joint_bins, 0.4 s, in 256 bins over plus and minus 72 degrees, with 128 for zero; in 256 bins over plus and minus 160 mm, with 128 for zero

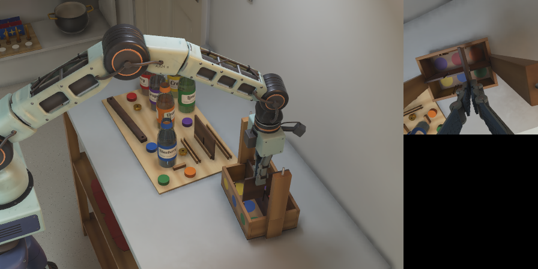R joints 9 54 -7 65 7 62 -10, 646 -139 159, 0 1 -100, -12 -99 -1, 4. Torso joints 437. Base. Camera 35 -1055 1309, 32 66 -68, 91 -41 3

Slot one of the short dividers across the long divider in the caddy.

128 129 128 128 128 127 128 0 128 128 128 128
